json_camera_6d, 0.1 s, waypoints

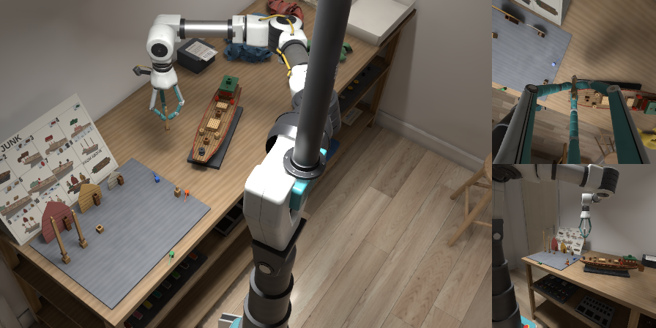R -257 -156 1811, -5 65 76, 65 -55 52, 7, tips 0 -11 199, 9 5 199, -8 5 199. Base. Camera 1524, 5 -65 -76
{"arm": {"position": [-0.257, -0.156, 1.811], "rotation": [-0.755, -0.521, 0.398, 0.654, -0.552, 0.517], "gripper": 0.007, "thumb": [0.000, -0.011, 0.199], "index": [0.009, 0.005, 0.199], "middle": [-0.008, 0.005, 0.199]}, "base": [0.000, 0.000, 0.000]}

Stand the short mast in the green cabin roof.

{"arm": {"position": [-0.176, -0.258, 1.877], "rotation": [-0.583, -0.630, 0.512, 0.812, -0.424, 0.402], "gripper": 0.000, "thumb": [0.000, -0.006, 0.197], "index": [0.003, 0.002, 0.197], "middle": [-0.001, 0.000, 0.197]}, "base": [0.000, 0.000, 0.001]}
